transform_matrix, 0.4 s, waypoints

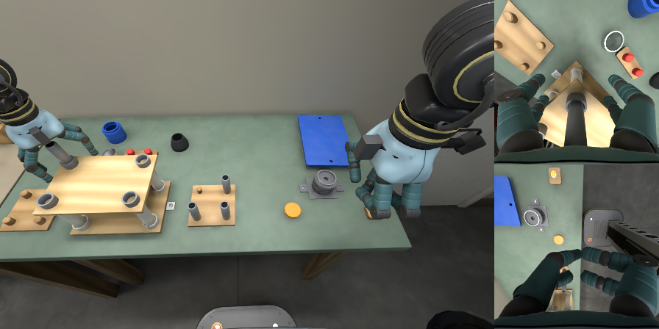R 300 -198 242, 0 0 -100, -100 0 0, 0, tips 1 1 132, 19 13 105, -19 13 106, -19 -13 106. L 470 410 135, 0 0 -100, 71 -71 0, 89, tips 19 53 131, 19 -53 131, -19 -52 131, -19 52 131. Base. Camera 127 -2 555, 60 -2 -80, -4 -100 0
right matrix: -0.001 -1.000 -0.002 0.300 -1.000 0.001 -0.002 -0.198 0.002 0.002 -1.000 0.242; gripper: 0.000; thumb: 0.001 0.001 0.132; index: 0.019 0.013 0.105; middle: -0.019 0.013 0.106; ring: -0.019 -0.013 0.106
left matrix: 0.707 0.707 0.000 0.470 0.707 -0.707 -0.001 0.410 -0.001 0.001 -1.000 0.135; gripper: 0.089; thumb: 0.019 0.053 0.131; index: 0.019 -0.053 0.131; middle: -0.019 -0.052 0.131; ring: -0.019 0.052 0.131
base: 0.000 0.000 0.000

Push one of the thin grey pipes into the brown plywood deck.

right matrix: -0.001 -1.000 -0.003 0.299 -1.000 0.001 0.000 -0.198 0.000 0.003 -1.000 0.242; thumb: 0.000 0.001 0.132; ring: -0.019 -0.013 0.105
left matrix: 0.707 0.708 0.005 0.467 0.708 -0.707 0.001 0.407 0.004 0.003 -1.000 0.108; gripper: 0.090; middle: -0.019 -0.053 0.131; ring: -0.019 0.053 0.131
